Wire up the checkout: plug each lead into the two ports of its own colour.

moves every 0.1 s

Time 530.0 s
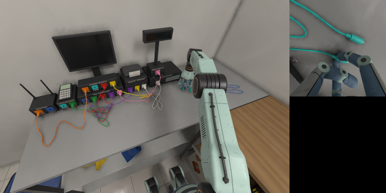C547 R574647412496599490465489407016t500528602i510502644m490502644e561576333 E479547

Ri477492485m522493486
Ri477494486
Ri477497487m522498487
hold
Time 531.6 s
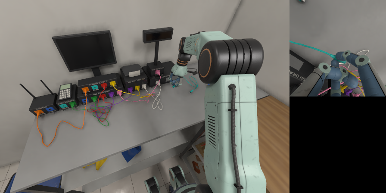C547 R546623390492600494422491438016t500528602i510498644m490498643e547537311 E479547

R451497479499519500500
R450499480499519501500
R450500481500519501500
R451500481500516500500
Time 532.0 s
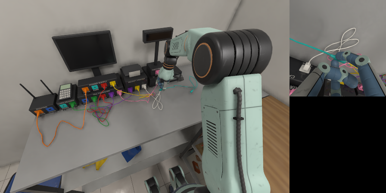C547 R524622381490599497408490462016t500528602i510498644m490498643e539530303 E479547

R450500481500513500500
R449500481500508500500
R451499482
R451500481499501501500
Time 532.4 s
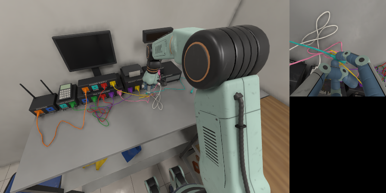C547 R502622373491600498405490472016t500528602i510498644m490498643e532528298 E479547

R450500481
R450500482
R450500482500500500500
R451500482
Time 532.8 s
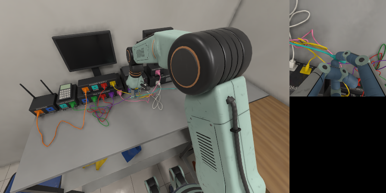C547 R480622365490600497404490472016t500528602i510498644m490498643e525528296 E479547

R450500481
R451500481
R450500481
R449500482
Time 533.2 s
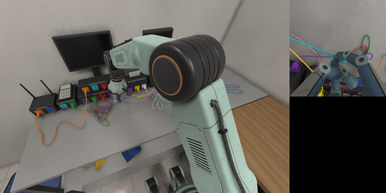C547 R458622357490600497404490472016t500528602i510498644m490498643e516530295 E479547

R449500484
R449500485
R448499487
R449499491
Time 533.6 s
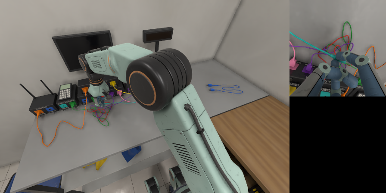C547 R436622351490599497404490472016t500528602i510498644m490498643e505537295 E479547

R450499494
R457499497
R466498499
R477498501
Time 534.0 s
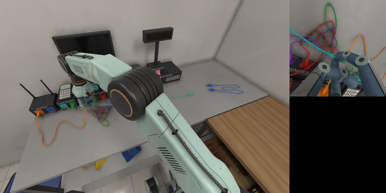C547 R419621349490599497404490472016t500528602i510498644m490498643e493549297 E479547

R487499502500501500500
R496500505500508501500
R503500509500517502500
R508500512500525503500
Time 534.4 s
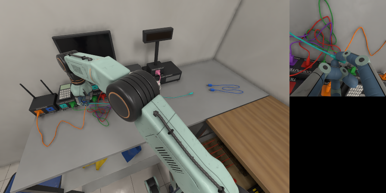C547 R418621352488599498401488489016t500528602i510498644m490498643e491552298 E479547

R509499514501530503500
R508499514501531503500
R507500515501532503500
R507500515501532503500
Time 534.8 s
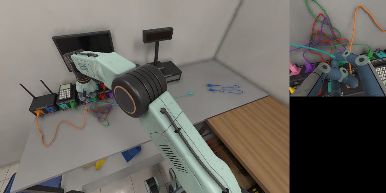C547 R421621359484599506408483535016t500528602i510498644m490498643e495548298 E479547

R506501515502532503500
R505501515503532503500
R504501515503532502500
R503501516502532502500
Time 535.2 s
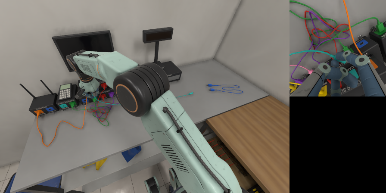C547 R423621366486598517436478573016t500528602i510498644m490498643e496547299 E479547

R500502516503531502500
R498503516503526501500
R497503515502520501500
R497502513501512501500
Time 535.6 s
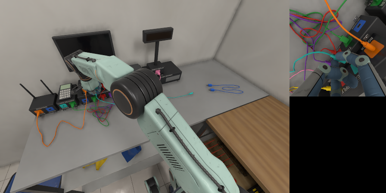C547 R423622373491597524465475590016t500528602i510498644m490498643e493552300 E479547

R497502509
R498501505
hold
R500500500
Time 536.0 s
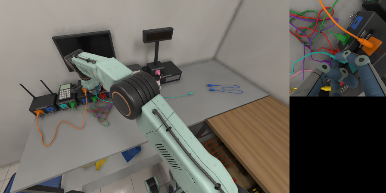C547 R422622375491597524467474591016t500528602i510498644m490498643e492555302 E479547

hold
hold
R498499503501498499500
R496498506501497499500
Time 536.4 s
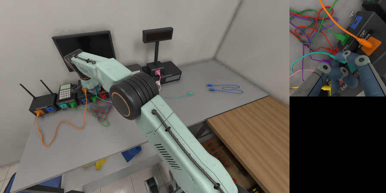C547 R421622375491597524466474590016t500528602i510498644m490498643e491556302 E479547

R495499506
R497500506
R498500505
R498500505
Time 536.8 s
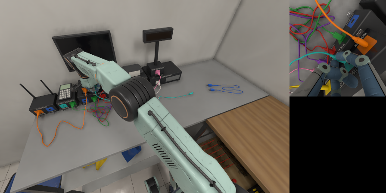C547 R420622378491597525464474590016t500528602i510498644m490498643e490561304 E479547

R498500504
R498500504
R499499504
R499499503
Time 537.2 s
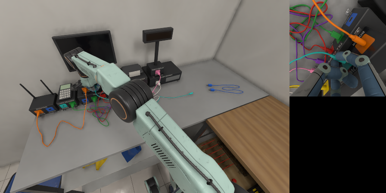C547 R420622379491597524464474590016t500528602i509498643m490498643e488564305 E479547

R499498503501499501500
R498498503502499501500
hold
hold
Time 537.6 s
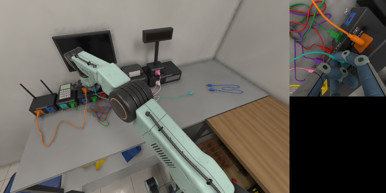C547 R419622380491596526464473589017t500528602i509496643m490496643e488564305 E479547

hold
hold
hold
hold
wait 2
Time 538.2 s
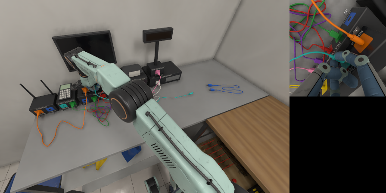C547 R419622380491596526464473589017t500528602i509496643m490496643e488564305 E479547

hold
R499498502
R499498502501500501500
R498499502
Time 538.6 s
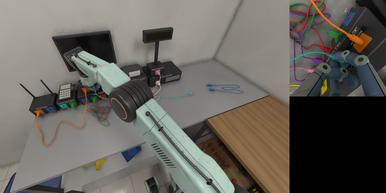C547 R419621380490596526464472589017t500528602i509496643m490495643e489564305 E479547

R498499502
R498500503502500500500
R500501503
R501500503
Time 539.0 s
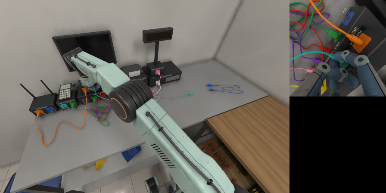C547 R419622381490596527464471589017t500528602i509496643m490495643e488564305 E479547

R502498504
R500498503501500501500
R498499502
hold
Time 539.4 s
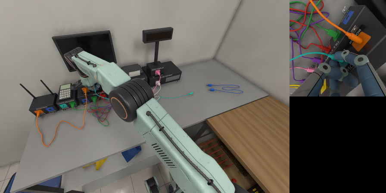C547 R419621381489596528464470588018t500528602i509495643m490494643e489563305 E479547

R497500502
R498500502
R500501502501500500500
R501500502
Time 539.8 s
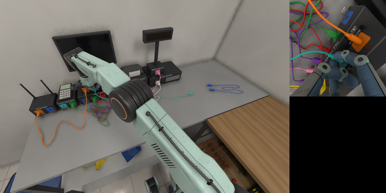C547 R418621381490595528464470588018t500528602i509495643m490494643e489564305 E479547

R501499502502500501500
R501499502504500502500
R500499500506500502500
R500499499506500502500
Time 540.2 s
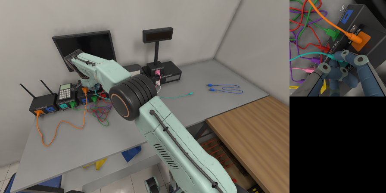C547 R419621381488593534465464586018t500528602i509495643m490494643e491558303 E479547

R500499499505500502500
R501499499
hold
hold
Ri499503499m502503498
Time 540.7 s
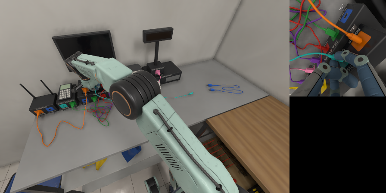C547 R419621381486592536465461585017t500528602i509496643m490495643e492554301 E479547

Ri512507499m488507499
hold
Ri512507498m488507498
Ri510510503m490510503
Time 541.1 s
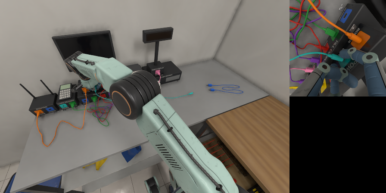C547 R419621381486592537465461585031t500528602i520503641m479502641e492554301 E479547

Ri504509504m497509504
R500500500i501507505m500507505
Ri498504503m503504503
Rm503503502
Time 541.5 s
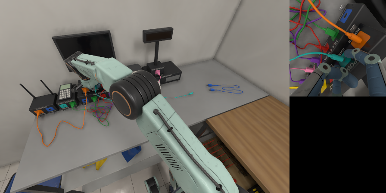C547 R419621381486592536465461585037t500528602i523512646m477510646e492554301 E479547

Rm505504501
Rm505505501
Rm505506501
Rt500488520i496498500m503499500
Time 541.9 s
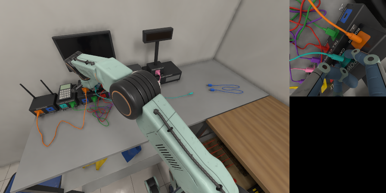C547 R419621381486592537466461585034t500528603i522512647m481512647e492554301 E479547

R500496498500499499500t500451543i498499500m500499499
R501493496500497498500t500456539
R501493495500490494500t500464523
R501494496500483490500t500485506
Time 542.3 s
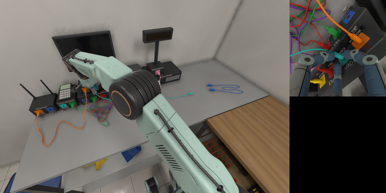C547 R419618379488593535455463581025t500482645i520511647m481511646e492553300 E479547

R500495496501479487500
R500496496503476486500
R501496495505476486500
R502496495506476486500
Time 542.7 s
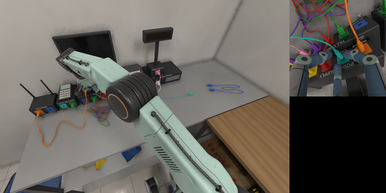C547 R420616377495592538424472558028t500478646i520511647m481511646e490554299 E479547

R501496494507476487500
R500497493508476487500
R501499493509476488500
R501500493510477490500
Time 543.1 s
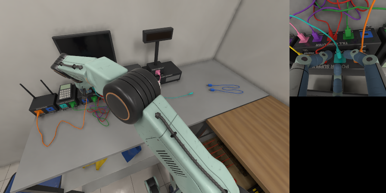C547 R420616375497588548404484523028t500478646i520511647m481511646e491549295 E479547

R501502494511476491500
R500504496512476492500
R499506498513477494500
R499506500513478495500
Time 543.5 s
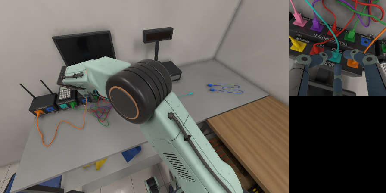C547 R420617374487578561401494487028t500478646i520511647m481511646e496541291 E479547

R500504502511481497500
R500504502509485498500
R500503501506489499500
R500502501504493500500
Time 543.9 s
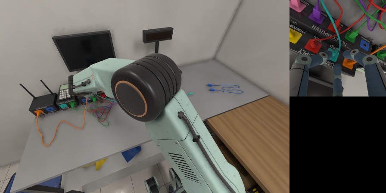C547 R419618375477571566406499467028t500478646i520511647m481511646e499537290 E479547

hold
hold
hold
R499504504
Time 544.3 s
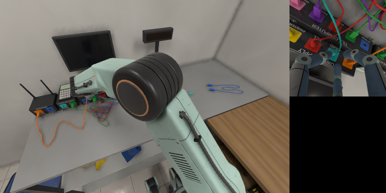C547 R419618375475570567406500465028t500478646i520511647m481511646e500537290 E479547

R499507507499501499500
R498508508
R498507507500500500500
R498506505
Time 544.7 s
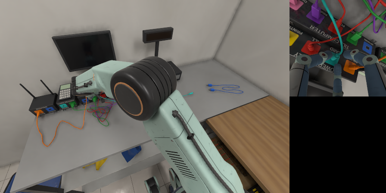C547 R419622378476571566406500465028t500478646i520511647m481511646e498540292 E479547

R498504504
hold
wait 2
Rt500504500i495498500m504498500
hold
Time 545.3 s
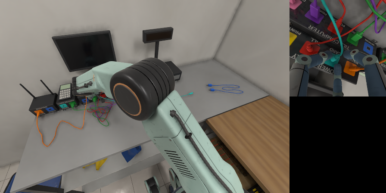C547 R418623379476571566406500465027t500479646i519511647m481511646e497541292 E479547

Rt500504500i495497500
Rt500504500i495497500m504498500
Rt500499500i495497500m504498500
Ri495497500m504498500
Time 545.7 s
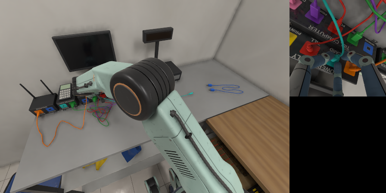C547 R418623379476571566406500465017t500482647i513508647m486508646e497541292 E479547

Ri495497500m504498500
Ri495497500m504498500
Ri495497499m504498500
Ri499499499m504498500
